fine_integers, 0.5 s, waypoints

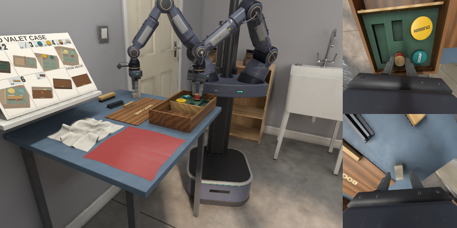R 197 -574 56, 0 0 -100, -87 -49 0, 51. L 310 -195 81, 1 0 -100, -51 -86 0, 30. Base. Camera 1495 -207 451, -92 -10 -39, -11 99 1
19711,-57406,5620,27105,-15798,16,5109,31006,-19510,8055,-30285,8351,-87,3034,0,0,0

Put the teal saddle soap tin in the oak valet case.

19722,-57365,5690,27119,-15756,52,5109,30917,-19451,7541,-30288,8316,-68,0,-11,-26,8
